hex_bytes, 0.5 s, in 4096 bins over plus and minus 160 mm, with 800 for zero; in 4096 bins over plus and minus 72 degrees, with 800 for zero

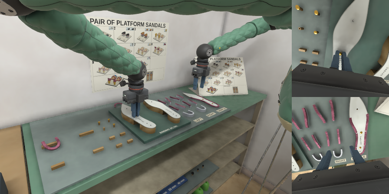R 333 311 970, 0 100 -1, 80 1 61, 58. L -34 373 704, 0 100 0, 79 0 61, 9. Camera 441, 2 37 93, 100 -4 0

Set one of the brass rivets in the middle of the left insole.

80080180080080080078C8077FB802800800800D1F
